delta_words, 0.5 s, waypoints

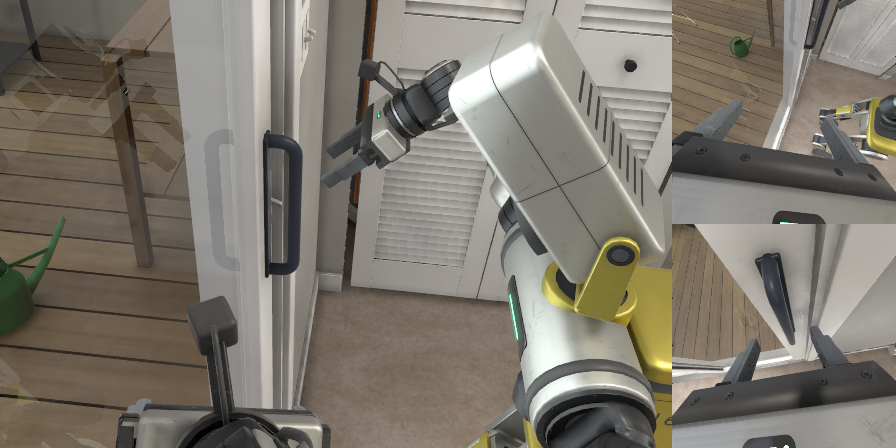R 27 543 832, -73 69 6, 8 0 100, 70. L -64 439 302, -17 68 71, 98 15 10, 110. Camera 1703, 4 62 78, 100 -6 0

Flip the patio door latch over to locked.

R right 27 up 11 near 2 tipright 2 L right 0
